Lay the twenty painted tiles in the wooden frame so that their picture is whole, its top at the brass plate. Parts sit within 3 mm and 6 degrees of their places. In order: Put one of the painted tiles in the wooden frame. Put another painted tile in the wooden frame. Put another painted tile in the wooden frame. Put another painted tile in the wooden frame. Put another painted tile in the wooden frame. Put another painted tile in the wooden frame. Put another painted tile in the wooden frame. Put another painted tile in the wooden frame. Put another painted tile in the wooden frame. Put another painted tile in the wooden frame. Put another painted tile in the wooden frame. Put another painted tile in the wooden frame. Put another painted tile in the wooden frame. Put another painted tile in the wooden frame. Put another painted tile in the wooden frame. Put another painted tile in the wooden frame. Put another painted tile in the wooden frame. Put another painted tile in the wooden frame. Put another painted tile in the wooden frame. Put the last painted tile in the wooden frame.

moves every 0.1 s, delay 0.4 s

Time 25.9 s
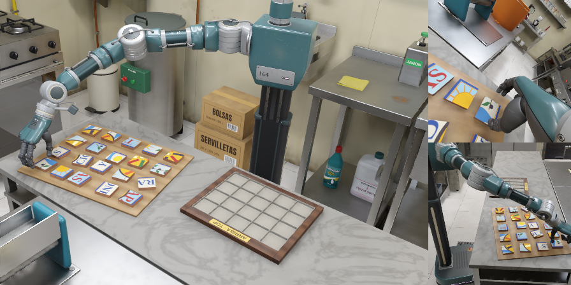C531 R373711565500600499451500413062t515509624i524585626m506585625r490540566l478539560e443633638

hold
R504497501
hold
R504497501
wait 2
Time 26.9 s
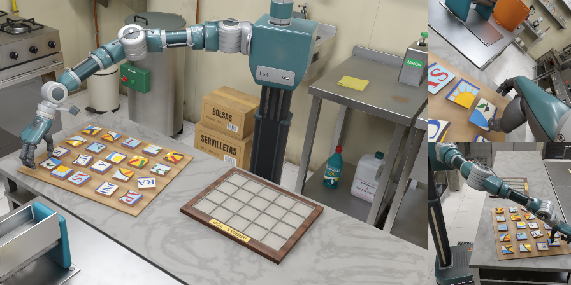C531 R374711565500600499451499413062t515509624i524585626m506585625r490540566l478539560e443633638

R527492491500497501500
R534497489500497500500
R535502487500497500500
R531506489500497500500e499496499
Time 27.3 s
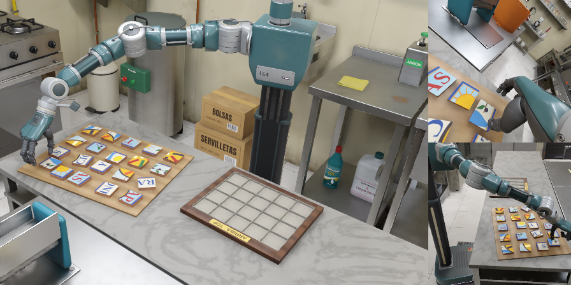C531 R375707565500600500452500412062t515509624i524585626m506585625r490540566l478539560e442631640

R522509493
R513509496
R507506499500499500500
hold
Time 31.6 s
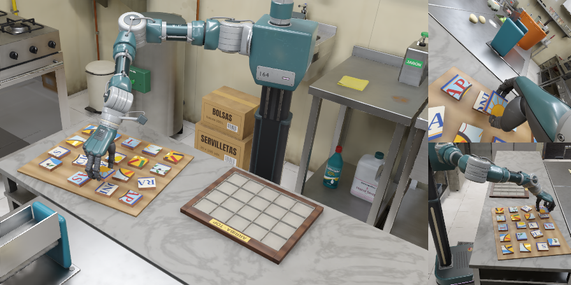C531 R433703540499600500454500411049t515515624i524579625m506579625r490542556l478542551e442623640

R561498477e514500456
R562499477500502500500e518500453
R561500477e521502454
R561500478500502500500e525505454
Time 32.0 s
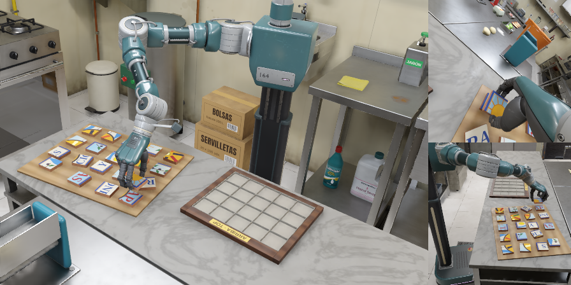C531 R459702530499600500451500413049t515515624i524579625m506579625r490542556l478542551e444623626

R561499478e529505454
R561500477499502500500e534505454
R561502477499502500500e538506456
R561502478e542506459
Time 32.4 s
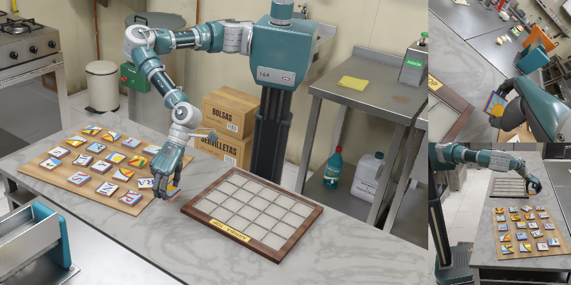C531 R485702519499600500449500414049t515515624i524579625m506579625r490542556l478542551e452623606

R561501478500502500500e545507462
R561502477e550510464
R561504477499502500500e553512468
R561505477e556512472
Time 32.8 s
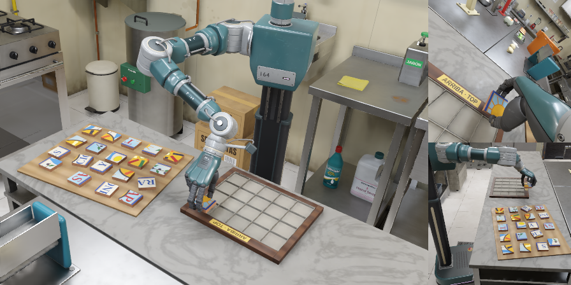C531 R511703509499600500446500416049t515515624i524579625m506579625r490542556l478542551e466625587

R559506479500501500500e557513477
R551507482500501500500e551517484
R540507485499501500500e540522492
R526508491499501500500e528526497
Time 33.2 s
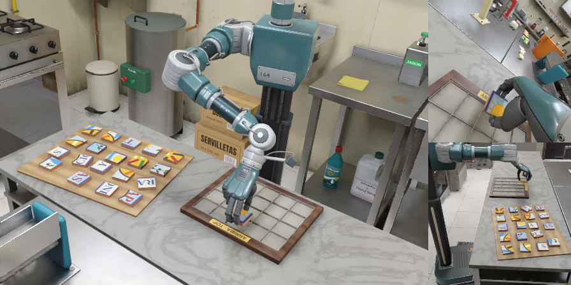C531 R537704498499600500444499417049t515515624i524579625m506579625r490542556l478542551e487629571

R515508495e518523500
R507505498e509513501
hold
hold
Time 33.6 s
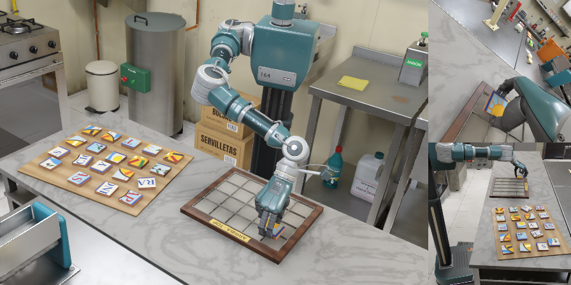C531 R557707490499600500443500418049t515515624i524579625m506579625r490542556l478542551e508636564

hold
hold
hold
R499500501
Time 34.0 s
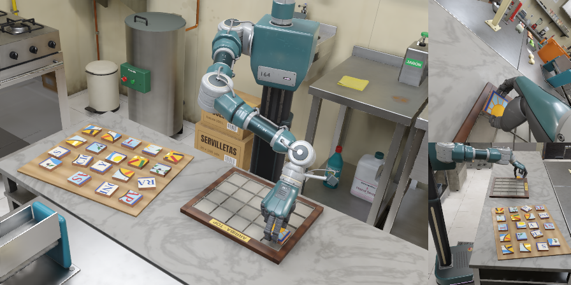C531 R559709489499600500442499418049t515515624i524579625m506579625r490542556l478542551e513642564

R498500501500501500500
R499500502
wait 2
R498501501500499500500t501514498i499493500r500501500
R496503501t501512499i499494500m500494499e496508502
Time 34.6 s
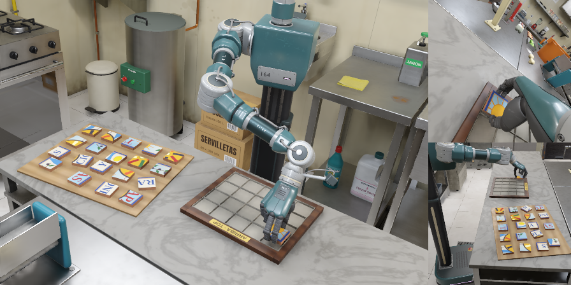C531 R559709489499600500442499418049t515515624i524579625m506579625r490542556l478542551e512642564

R497505501t500510499i500495500e498512503
R500507500500500499500m500495499e501513503
R501508500t500509499i500496500e502512503
R501508501e503511502
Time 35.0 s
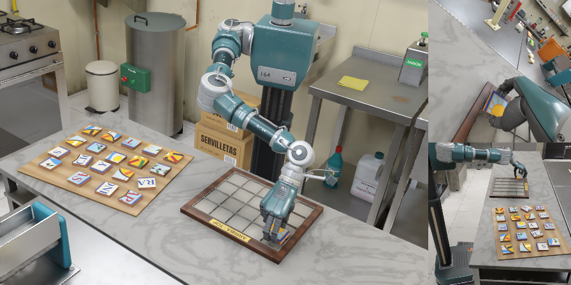C531 R558710489499600500442499419049t515515624i524579625m506579625r490542556l478542551e512642564

Re502507501
Rt501508499m499496499
hold
Rl501500501
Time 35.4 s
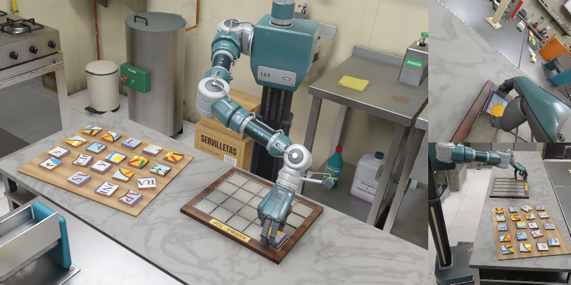C531 R557713489500600500442500418050t515515624i524580625m506579625r490543556l478542551e511647565

Rt500506500i500497500m500497500l500500501
Rt500502500i500499500m500499500l500500501
R500500501t500499500i500501500m500501500l500500499e502506501
Rt500499500i500502500m500502500l500500499e502508502
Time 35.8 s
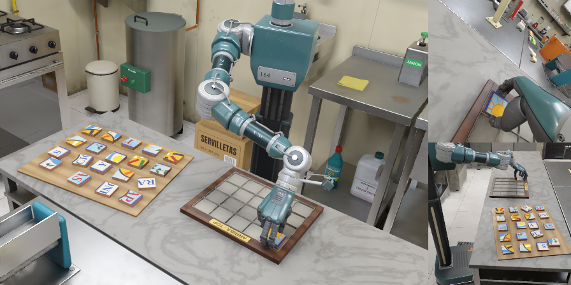C531 R557714489500600500442500418050t515514624i524580626m506579625r490543556l478542551e512648565

Rt500499500i500502500m500503500
R500500501500500501500t500498500i500503500m500503500
Rt500496500i500506500m500506500r500499501l500500501
Rm500506500r500500503l501497503
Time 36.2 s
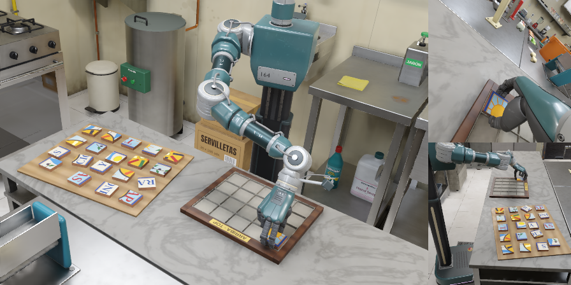C531 R557714489500600500442500418052t515513625i524580626m506580625r490543556l478542551e512649566

Ri500505500m500503500r500498506l501499504
R500499501r500499503l501498504
R500494501i499502499m501500500r500497504l501500505
R499487501i500499500r500498504
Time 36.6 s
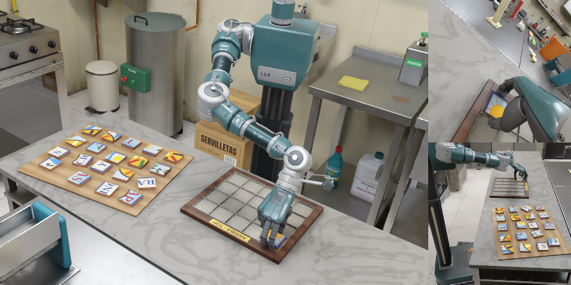C531 R557714489499600500442500418057t515511625i524583626m506583625r490543556l478541551e512650566

R493484504500500499500i500498500
R483485508l500500502
R470487513r500501501
R460489517500499500500r500501501
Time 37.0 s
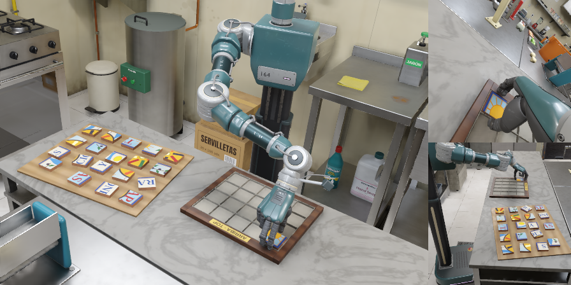C531 R557714489499600500442500418063t515508625i524587626m506586625r490541561l478539555e512650566

R451491520r500501501
R445492522
R443494524500499500500e448493528
R443496524e450491532
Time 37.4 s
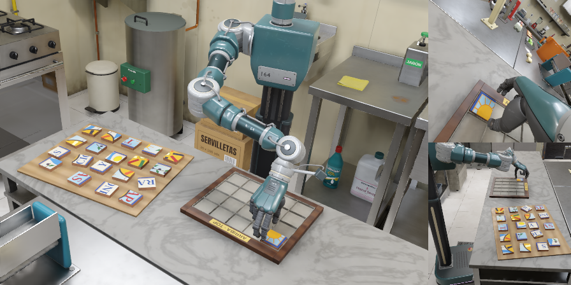C531 R550707492500600500442500418063t515508625i524586625m507586625r490539565l479539559e502648568

R443496524501499500500e454493535
R444497524501499500500e458494538
R444498523e462493540
R443498523500499501500e465491542
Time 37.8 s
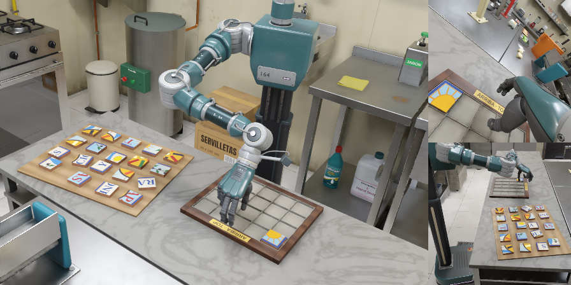C531 R527704501500600499444500417063t515508625i524586625m507586625r490540566l479539560e480646578

R443499523500498501500
R444499523
R444500524501499500500
R443500524e480491545
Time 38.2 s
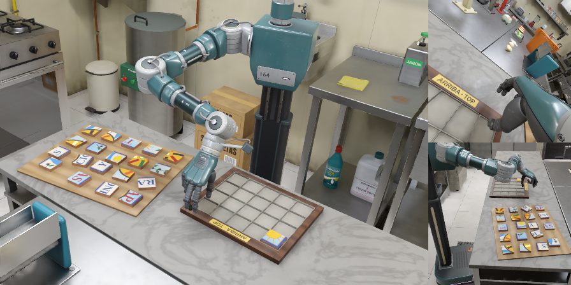C531 R502702512500600500445500417063t515508625i524586625m507586625r490540566l479539560e461643595

R443501523500499500500e484490542
R443501523e487490541
R444502524500499500500
R444502524
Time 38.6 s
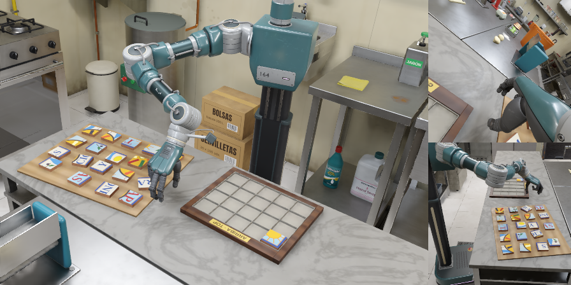C531 R480702521500600500446500416063t515508625i524586625m507586625r490540566l479539560e449640614

R443503523500499500500
R443504523500499500500
R444505523500499500500
R446506523
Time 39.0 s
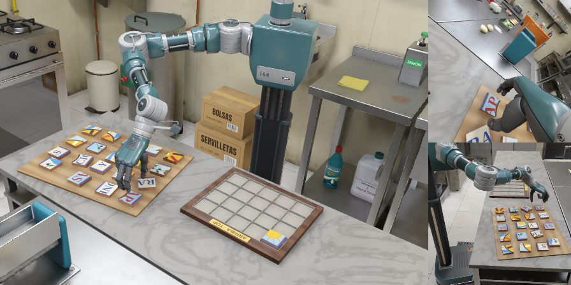C531 R452703532500600500448500415063t515508625i524586625m507586625r490540566l479539560e444636632

R453507520500499501500
R463508516e500499505
R476508511e500498501
R487508506
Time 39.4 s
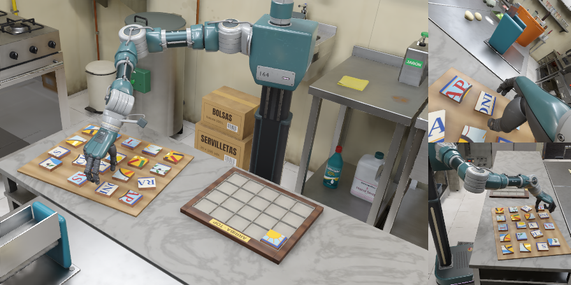C531 R430705541501600500449500414063t515508625i524586625m507586625r490540566l479539560e442634644

R495505503
hold
hold
hold
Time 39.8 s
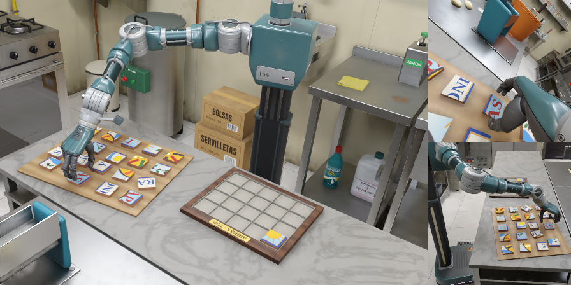C531 R410709550500600500450500414063t515508625i524586625m507586625r490540566l479539560e442633647

hold
hold
R504499500
hold
hold
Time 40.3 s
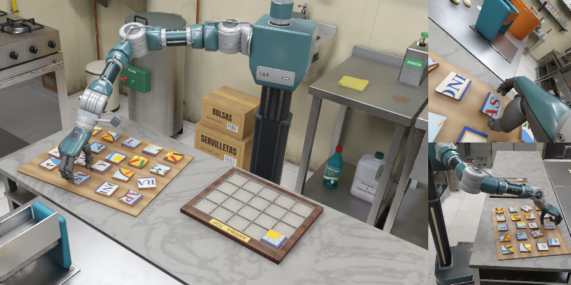C531 R409710550500600500450500414063t515508625i524586625m507586625r490540566l479539560e442634646

hold
R501505500500499500500
R500510499
R501511499
R501507500
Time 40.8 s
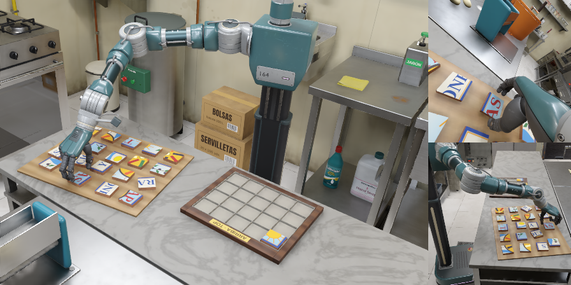C531 R409710550500600500450500414063t515508625i524586625m507586625r490540566l479539560e442634646

R502504501
hold
hold
hold
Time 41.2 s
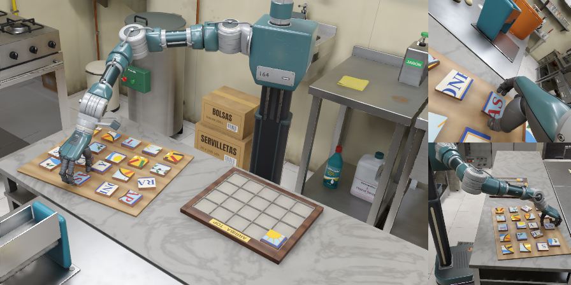C531 R409714550500600500450500413063t515508625i524586625m507586625r490540566l479539560e442635645

Rt500505500i500495500m500494500
Rt500511500i500489500m500489500
Rt500503500i500499500m500499500
Rt500507499i500498499m499498499r500500498l500500498
Rt501512499i499496500m499496499r500500497
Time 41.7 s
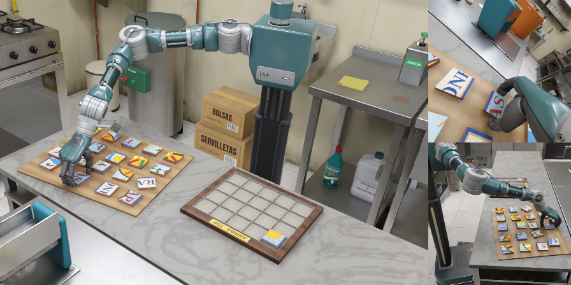C531 R409715550500600500450500413062t515508625i524585625m507586625r490540566l479539560e442635645

Rt501513498i499493499m500494499l501500497
Rt500514498i499491499m500492499r500500497
Rm500492499r500500497l501501497
R502497501r500500497
R502492501t501514498r500500497l500500498
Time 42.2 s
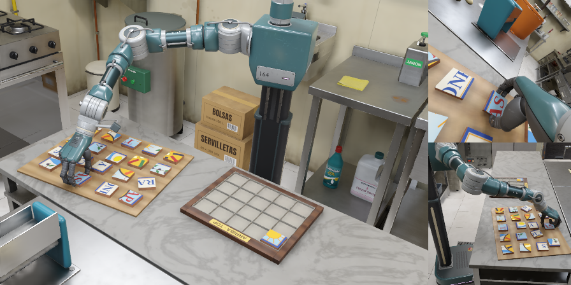C531 R409715550500600500450500413051t515515624i524581625m506581625r490540564l478539558e442635645

R503486500r500500497l500500498
R509483498500504500500
R518482496500509500500r499501498l500501498
R530483492500514500500
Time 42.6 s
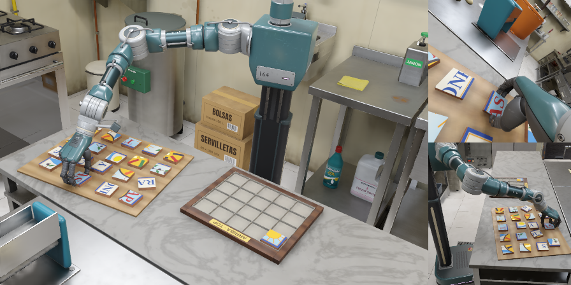C531 R409715550500600500450500413049t515515624i523580625m506580625r490540561l479540555e442635645

R541485489500518500500
R551488485500521500500r500501499l500501499
R558490483500523500500e502503471
R561493483500525500500
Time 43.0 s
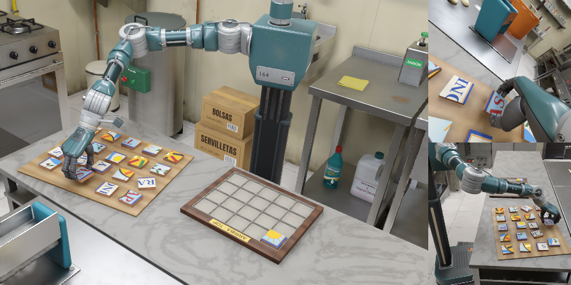C531 R412709549500600500445500416049t515515624i523580625m506580625r490540558l479540553e442634646

R561494483500525500500r500502499
R561496483500525500500
R561497483500525500500
R561498483500525500500e525511442
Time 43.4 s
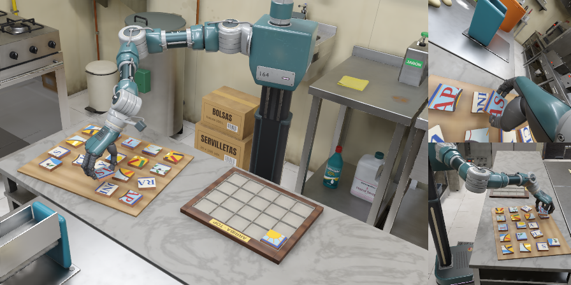C531 R429704543500600500426500433049t515515624i523580625m506579625r490541557l478541551e443635639

R562500483501525499500e531511442
R562501483501525499500e537512443
R561502483500524500500e541505445
R561502483500524500500e545491446
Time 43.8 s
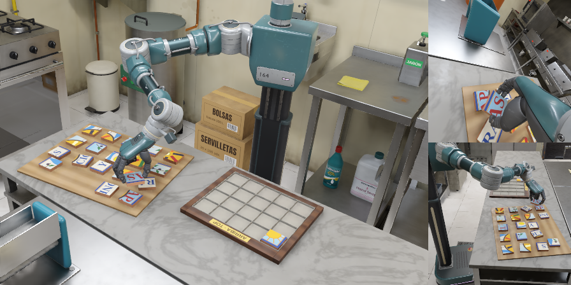C531 R458702535500600499405499469049t515515624i523580625m506579625r490543556l478542551e448639617

R560502484500525500500e550482448
R560504484500525500500e555482453
R558506484500524500500e558487460
R550508486500520500500e553497471
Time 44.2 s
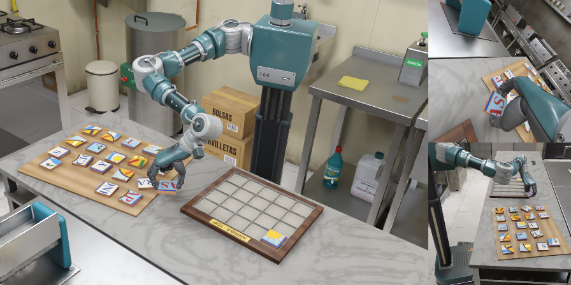C531 R484702527500600500400500505049t515515624i523580625m506579625r490543556l478542551e463643593

R539509489499516500500e543507482
R526510494499512499500e530511490
R515509497500508499500e520509494
R507506500
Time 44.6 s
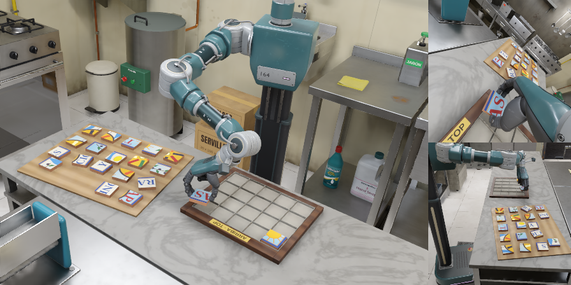C531 R509705519500600500409500540049t515515624i523580625m506579625r490543556l478542551e486636572

hold
R501499501
hold
hold
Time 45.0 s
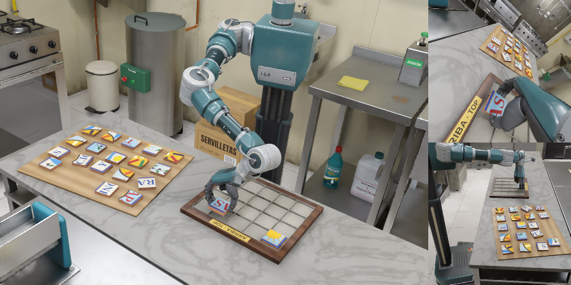C531 R521709515500600500418500557049t515515624i523580625m506579625r490543556l478542551e500639567

hold
R500499501
hold
R500500501
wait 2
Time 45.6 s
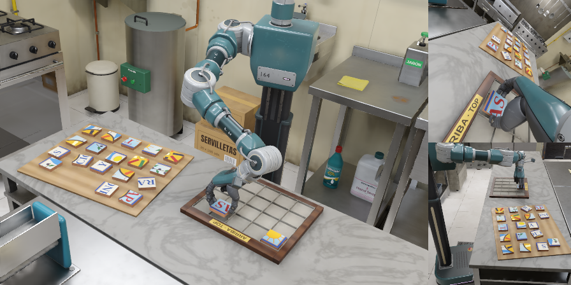C531 R521709515500600500418500557049t515515624i523580625m506579625r490543556l478542551e500640566

hold
R502504501t500512499i500493500
R503508501500501501500t499511499i500494500m500494499
R502510502t499510499i500495500
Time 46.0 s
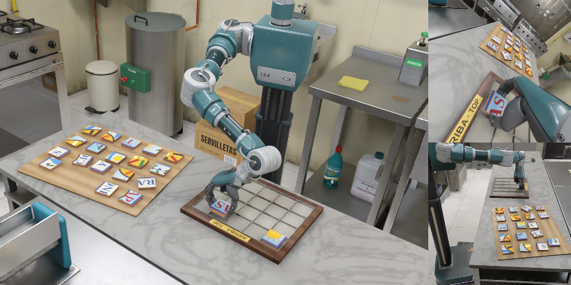C531 R521710515500600500418500557049t515515624i523580625m506579625r490543556l478542551e500640567

R502508501t500510499m500495499
R501504501t501509499i500496500
Rm500496499
Rt501508499
Rr500500501
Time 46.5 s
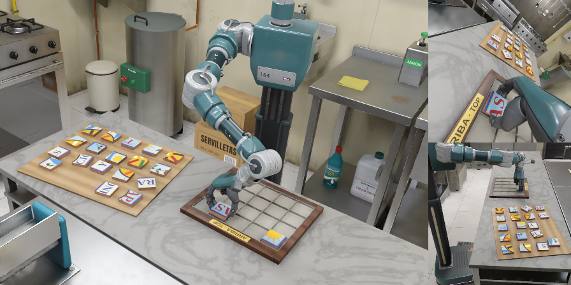C531 R522712515499600500419499558050t514515625i524579625m506579625r490543556l478542551e501642566

Rt501506499i500497499m500497499
R500500501t500502500i500499500m500499500r499500500
R500500502500499499500t499500500i500501500m500501500r500500499
Rt500499500i500502500m500502500
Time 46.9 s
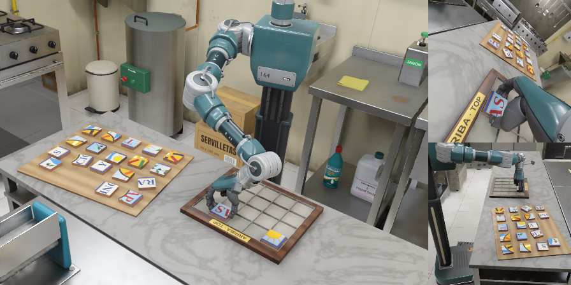C531 R522714515499600500419499558050t514514624i524579626m507580625r490543556l478542551e502643566

R501499501t500499500i500502500m500502500
Rt500498500i500503500m500503500
Rt500495500i500505500m500504500r500499501l500499501
Ri500503500r500497503
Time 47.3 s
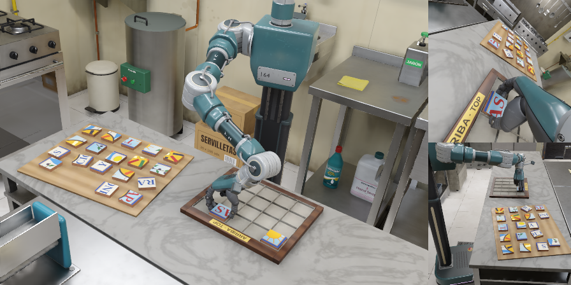C531 R521714515500600500418500557052t514513624i524580626m507580625r490543556l478542551e501643567

Rt501497500r500498506l501498505
R501499501r500499504l501499504
R501493501i499500500r500500503l501498504
R500487502r500500502l501499503
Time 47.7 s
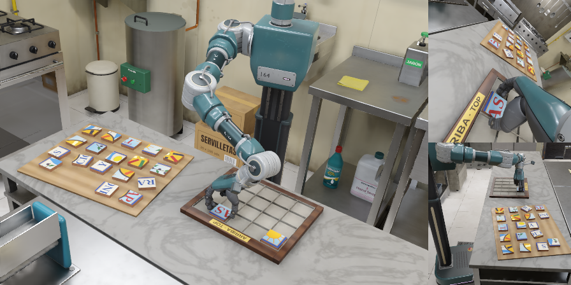C531 R521714515500600500418500557060t514510624i524585626m507584625r490542556l478541551e501643567

R494484505499496501500r500500502
R485485509500491501500r500500502l500500502
R473486515500486500500r500500502e465485512
R463488520500482500500r500500502e456476518
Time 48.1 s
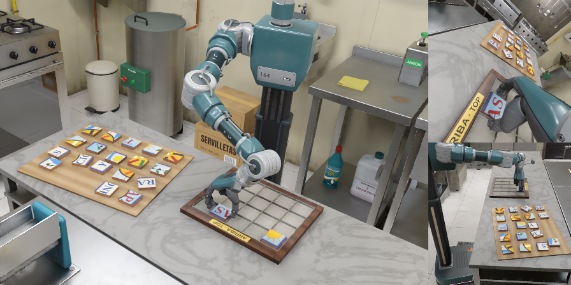C531 R521712515500600500418500557062t515508624i524585626m507585625r490540562l479539556e501642567

R453490524500478500500r500500502l500501501e450469525
R448493527501475500500e449472532
R447494528501474501500
R448495528500474501500
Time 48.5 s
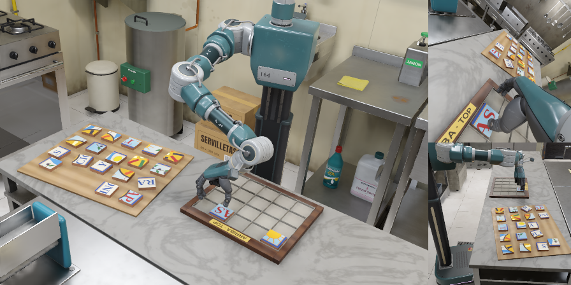C531 R515707519500600500412500547062t515508624i523585626m507585625r490540564l479538558e491637570

R448497529501475500500
R447497529501475500500
R447498528500474501500
R447498528500474501500
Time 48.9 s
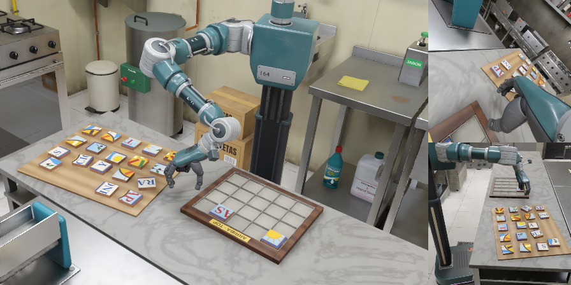C531 R490703531500600499400500508062t515508624i523585626m507585625r490540566l479539559e468625584

R446499528500475500500
R446500529500475500500
R447501529500474501500
R447502529500474501500
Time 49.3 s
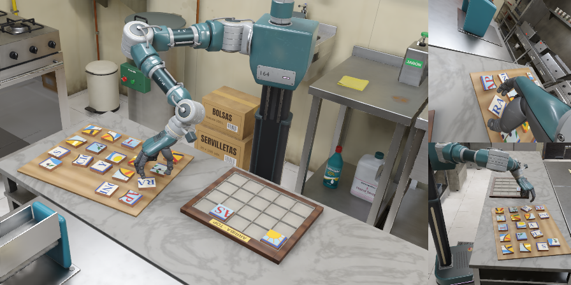C531 R467702544500600500405500470062t515508624i523585626m507585625r490540566l479539559e450621610

R447503528501474500500
R448503527501475500500
R453504524500477500500
R459505522499479501500
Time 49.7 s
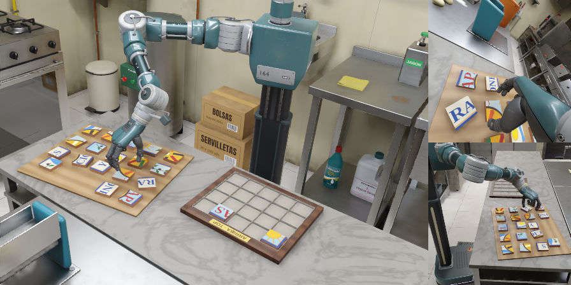C531 R444703556500600500423500436062t515508624i523585626m507585625r490540566l479539559e442622643

R463505520500481501500
R466507519500482501500
R471508516500484500500
R480509511499488501500
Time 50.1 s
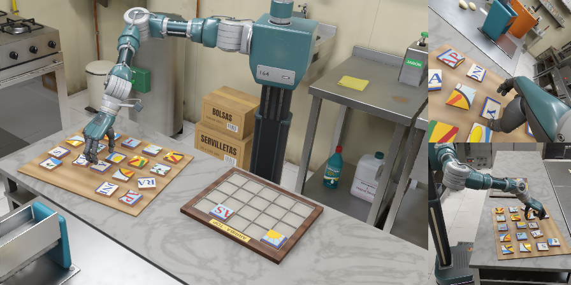C531 R422705567501600500449501414062t515508624i523585626m507585625r490540566l479539559e444625663

R490507506499492501500
R498504503
hold
R503499500
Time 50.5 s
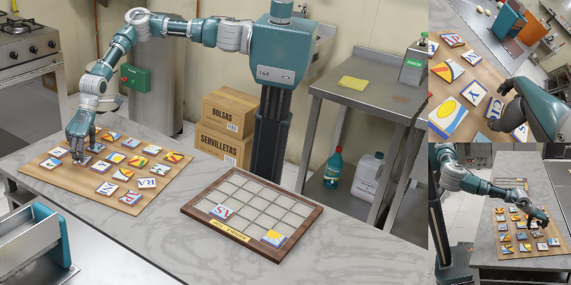C531 R408708575500600500472500404062t515508624i523585626m507585625r490540566l479539559e444626667

hold
hold
hold
R504499501
